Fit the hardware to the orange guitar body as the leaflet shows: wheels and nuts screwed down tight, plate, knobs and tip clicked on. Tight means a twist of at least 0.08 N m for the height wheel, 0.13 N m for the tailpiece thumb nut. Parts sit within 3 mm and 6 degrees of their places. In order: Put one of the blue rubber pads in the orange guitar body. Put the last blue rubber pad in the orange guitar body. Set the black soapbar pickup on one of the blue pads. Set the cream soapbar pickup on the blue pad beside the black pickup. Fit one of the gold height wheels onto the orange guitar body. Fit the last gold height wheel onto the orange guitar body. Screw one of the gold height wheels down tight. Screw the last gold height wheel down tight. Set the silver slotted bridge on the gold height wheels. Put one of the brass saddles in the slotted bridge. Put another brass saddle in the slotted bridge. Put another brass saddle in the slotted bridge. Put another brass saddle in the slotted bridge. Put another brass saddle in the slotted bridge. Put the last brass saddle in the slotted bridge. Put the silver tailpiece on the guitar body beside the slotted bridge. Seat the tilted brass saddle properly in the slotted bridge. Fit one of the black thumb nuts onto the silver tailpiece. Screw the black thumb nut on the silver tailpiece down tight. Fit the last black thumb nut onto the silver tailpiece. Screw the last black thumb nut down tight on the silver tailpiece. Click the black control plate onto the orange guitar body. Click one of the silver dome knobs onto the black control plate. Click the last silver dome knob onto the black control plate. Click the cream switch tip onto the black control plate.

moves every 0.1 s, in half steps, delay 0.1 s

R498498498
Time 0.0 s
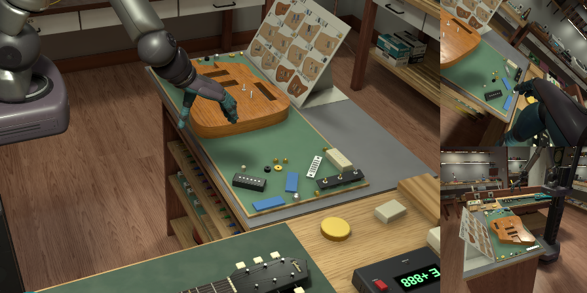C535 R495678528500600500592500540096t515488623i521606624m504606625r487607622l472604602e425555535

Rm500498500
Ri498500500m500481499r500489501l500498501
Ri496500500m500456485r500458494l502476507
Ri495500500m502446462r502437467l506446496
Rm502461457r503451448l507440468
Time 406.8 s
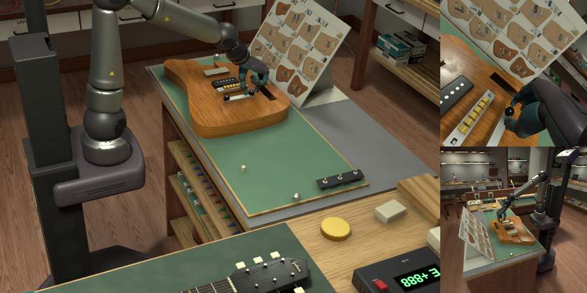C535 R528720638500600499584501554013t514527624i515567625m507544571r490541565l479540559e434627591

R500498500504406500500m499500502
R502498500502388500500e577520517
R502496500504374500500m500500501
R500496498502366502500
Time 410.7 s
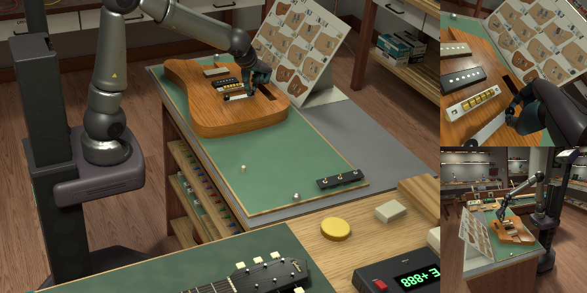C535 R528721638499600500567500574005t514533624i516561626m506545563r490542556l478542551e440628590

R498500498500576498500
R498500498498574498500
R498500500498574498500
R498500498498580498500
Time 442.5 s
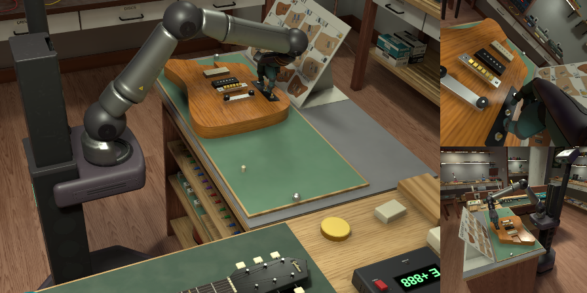C535 R540723649501600506456495590016t515525624i515569626m506543570r490540563l479538557e478645591

R477452543500510500500m500500502r500500502
R457450578498518500500m500500502
R443462610498528500500m500500502r500501501l500501501
R433478629496536500500m500500502
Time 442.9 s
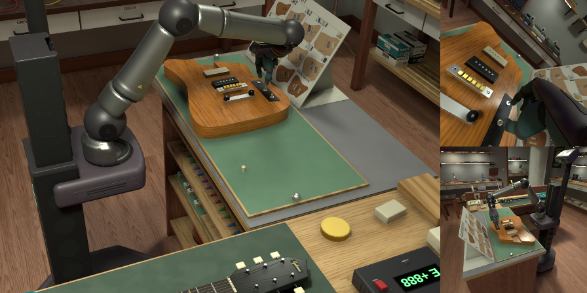C535 R537717655501600505460496592016t515525624i515569626m507543572r490540565l479538559e474643593

R428492638498540500500r500500501
R426502640498544500500
R426510640498546500500
R428516640498546502500e452498566
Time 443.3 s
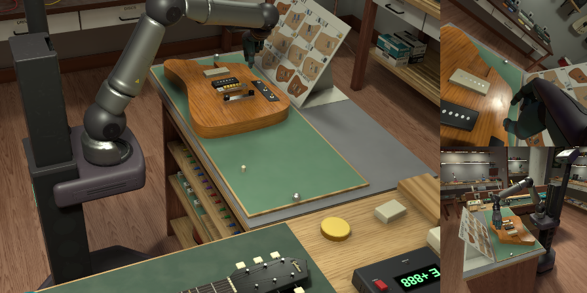C535 R525714677501600503482498598016t515525624i515569626m507543574r490540566l478539560e465639599

R428522640498546502500
R430526639498544500500
R430530635498542500500
R431532631500536500500
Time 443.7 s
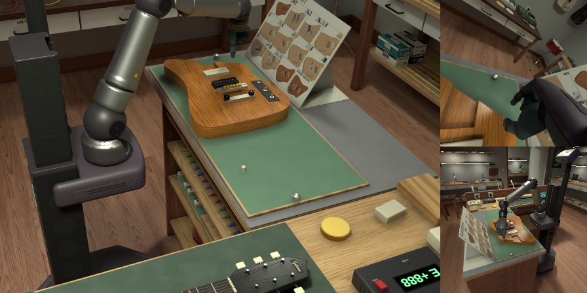C535 R513718701500600500508500600016t515525624i515569626m507543574r490540566l478539560e457639611

R439536616500530500500
R451538594500520500500
R465530563
R482518532
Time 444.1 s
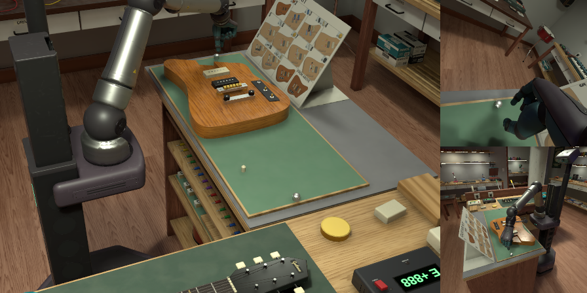C535 R502724722499600500527501596016t515525624i515569626m507543574r490540566l478539560e450645625

hold
hold
hold
R498518498
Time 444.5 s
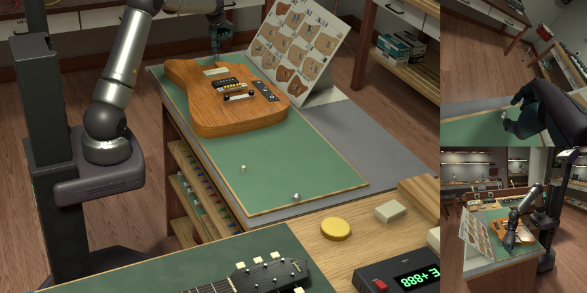C535 R500727726500600500528500596016t515525624i515569626m507543574r490540566l478539560e449647628

R500536498
R500546498500500498500
R502540498
R500526498
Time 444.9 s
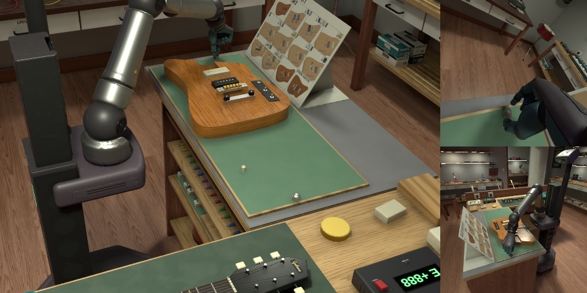C535 R500732726500600500528500596016t515525624i515569626m507543574r490540566l478539560e450648629

hold
hold
hold
R502496496
hold
